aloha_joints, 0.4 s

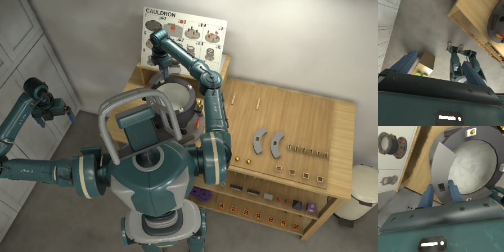R joints 95 7 -82 48 88 -100 109, 590 -62 312, -1 0 -100, -92 -40 1, 36. L joints 137 83 -103 122 -66 115 -136, 299 364 403, 0 0 -100, 0 -100 0, 110. Torso joints 464. Base. Camera -483 -111 1469, 55 -3 -84, -10 -99 -4
[2.390, 1.454, -1.799, 2.130, -1.157, 2.008, -2.382, 1.00, 1.658, 0.116, -1.424, 0.843, 1.542, -1.751, 1.896, 0.33, 0.464, 0.000, 0.000, 0.000]

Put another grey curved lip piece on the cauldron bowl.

[2.390, 1.455, -1.799, 2.130, -1.156, 2.008, -2.383, 1.00, 1.619, 0.054, -1.436, 0.756, 1.507, -1.699, 1.881, 0.00, 0.464, 0.000, 0.000, 0.000]
